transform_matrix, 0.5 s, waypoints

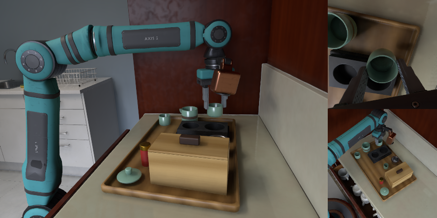R 701 171 94, 0 -1 -100, 91 41 0, 51. Camera 736 -555 311, -27 91 -30, 96 27 -6
matrix: -0.407 0.913 0.005 0.701 0.913 0.407 -0.006 0.171 -0.007 0.002 -1.000 0.094; gripper: 0.051

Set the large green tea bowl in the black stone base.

matrix: -0.734 0.679 0.005 0.646 0.679 0.734 -0.003 0.126 -0.005 0.001 -1.000 0.094; gripper: 0.046
